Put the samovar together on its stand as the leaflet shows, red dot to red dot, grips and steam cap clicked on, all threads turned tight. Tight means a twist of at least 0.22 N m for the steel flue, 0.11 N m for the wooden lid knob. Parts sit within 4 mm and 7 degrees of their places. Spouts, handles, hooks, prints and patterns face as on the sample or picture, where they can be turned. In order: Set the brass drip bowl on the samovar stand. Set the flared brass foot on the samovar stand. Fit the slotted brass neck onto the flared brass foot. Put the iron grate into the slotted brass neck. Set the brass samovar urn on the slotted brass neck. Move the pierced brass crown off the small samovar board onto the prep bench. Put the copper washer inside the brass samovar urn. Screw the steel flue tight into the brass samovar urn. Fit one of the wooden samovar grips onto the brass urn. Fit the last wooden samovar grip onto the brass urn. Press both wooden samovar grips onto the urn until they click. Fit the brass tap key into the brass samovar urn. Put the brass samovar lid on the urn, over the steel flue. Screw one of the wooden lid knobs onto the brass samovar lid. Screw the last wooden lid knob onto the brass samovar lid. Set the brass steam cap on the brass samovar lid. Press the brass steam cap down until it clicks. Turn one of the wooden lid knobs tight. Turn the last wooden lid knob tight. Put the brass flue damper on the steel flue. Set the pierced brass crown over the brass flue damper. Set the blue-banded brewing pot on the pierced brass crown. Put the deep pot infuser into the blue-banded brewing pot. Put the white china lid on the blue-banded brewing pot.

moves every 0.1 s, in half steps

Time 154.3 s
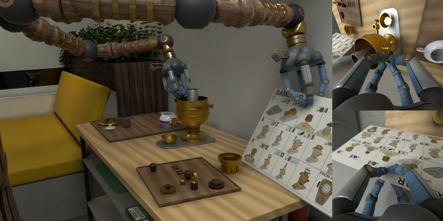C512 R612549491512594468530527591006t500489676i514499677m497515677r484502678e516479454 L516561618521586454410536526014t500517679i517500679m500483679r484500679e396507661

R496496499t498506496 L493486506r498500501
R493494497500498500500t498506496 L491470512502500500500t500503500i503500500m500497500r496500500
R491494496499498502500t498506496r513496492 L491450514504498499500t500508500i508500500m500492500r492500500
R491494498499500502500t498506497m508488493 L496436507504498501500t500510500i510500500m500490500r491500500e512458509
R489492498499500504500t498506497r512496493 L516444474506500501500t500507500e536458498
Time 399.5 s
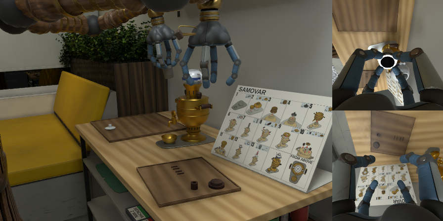C512 R533530494500600500532500595100t500440679i560500679m500560679r440500679e498473397 L502523608518598509530486594044t500532677i532500677m500468677r469500677e405476664

L555432456503502493500
L555436456503500493500
L555442456e558460458
L553452457501500496500
L548468460501502496500
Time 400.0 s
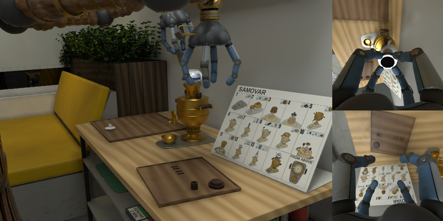C512 R533530494500600500532500595100t500440679i560500679m500560679r440500679e498473397 L518507595521597511530483594044t500532677i532500677m500468677r468500677e422464652

L538496470501500496500
L526516479501500496500
L512524491
L500520498
L496510501
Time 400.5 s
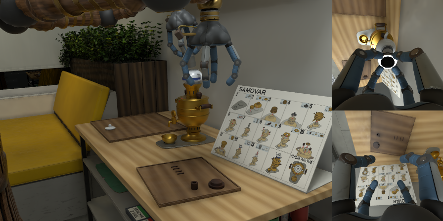C512 R533530494500600500532500595100t500440679i560500679m500560679r440500679e498473397 L524511591523597511530482594044t500532677i532500677m500468677r468500677e428466647

hold
hold
hold
Li484501493r516501493
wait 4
L494498501
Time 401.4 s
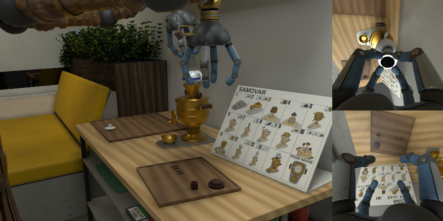C512 R533530494500600500532500595100t500440679i560500679m500560679r440500679e498473397 L524512591523597511530482594044t500532677i532500677m500468677r468500677e428466647

hold
L495498503
hold
hold
L498504500498500500500
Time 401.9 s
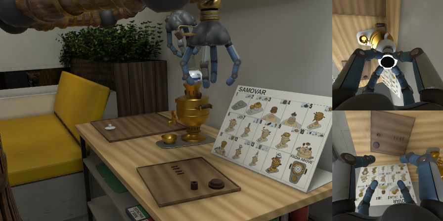C512 R533530494500600500532500595100t500440679i560500679m500560679r440500679e498473397 L524512592523597511530482594044t500532677i532500677m500468677r468500677e427467647

L500512502496500499500
L501514504
L501514504
L500512502e503502497
L498512500
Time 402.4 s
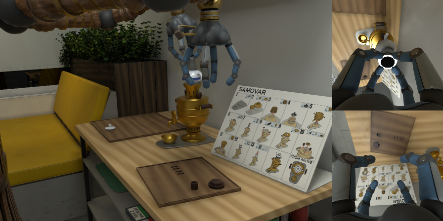C512 R533530494500600500532500595100t500440679i560500679m500560679r440500679e498473397 L525516592523597509530484594044t500532677i532500677m500468677r468500677e427469648

hold
L496502501
hold
hold
hold
L500504502500500502500i485502494m501516493r514501494
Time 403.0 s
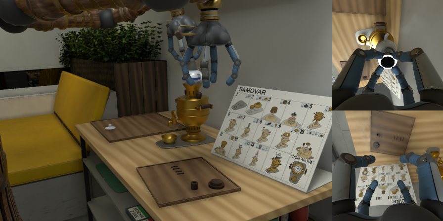C512 R533530494500600500532500595100t500440679i560500679m500560679r440500679e498472397 L525517592523597509530484594044t500532677i532500677m500468677r468500677e427469648

L502512501499500504500t500489495i486502494
L505518503496500507500i487502494m501515493r513501494
L508520508493500512500i487502495m501514494r512502495
L510520508490500519500t500490495
L510520508489500523500
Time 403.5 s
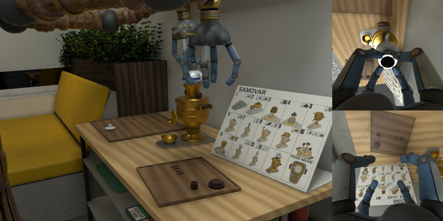C512 R533530494500600500532500595100t500440679i560500679m500560679r440500679e498472397 L527523593510599503532494595045t500533677i532501677m500469677r468501677e431472644

L508520506491500521500
L503518503492500516500
L500514502i488500495m500513494r511501495
L496510501499500502500t500492497i491500496m500509496r508501497
Lt500497499i497500499m500503499r503500499
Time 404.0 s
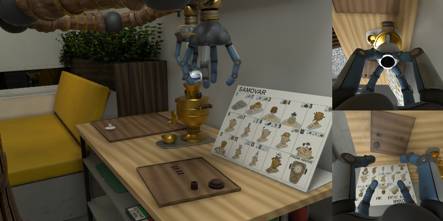C512 R533530494500600500532500595100t500440679i560500679m500560679r440500679e498472397 L528527594500600498532502595045t500533677i532501677m500468678r468501677e435474639

L496498501t500501500i501500500m500499500r499500500
Lt500501500i501500500m500499500
L496498501t500502500i502500500m500499500r499500500
Lt500502500i502500500m500498500r498500500
L496494501t500506500i506500500m500493500r494500500
L496480501t500506500i507500500m500492500r493500500
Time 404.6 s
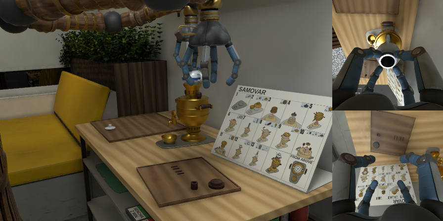C512 R533530494500600500532500595100t500440679i560500679m500560679r440500679e498472397 L528527594500600498532502595053t500537678i536501678m500465678r464501678e435474639

L493468504t500499501i499499501m500502501r501499501e503480497
L468470514t500490501i491499501m500510501r509499501e486480518
L440478526e461490542
Re503502503 L419492540t500490500i489500500m500506500r510500500e440484559
L406504545500500500500t500495500i495500500m500506500r505500500e429486564
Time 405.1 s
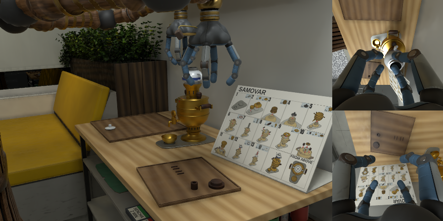C512 R533530494500600500532500595100t500440679i560500679m500560679r440500679e498473397 L515521600501600499532501595038t500528679i529500679m500471679r471500679e426469649

L400512546t500498500i498500500m500501500r501500500e421506564
L400516544t500496499i495500498m500507498r505500498e421518558
L403514543t500499500i498500500m500502500r502500500e420518552
L404514545t500496499i495500498m500506498r505500498
L402514546t500501501i500500501m500499501r499500501
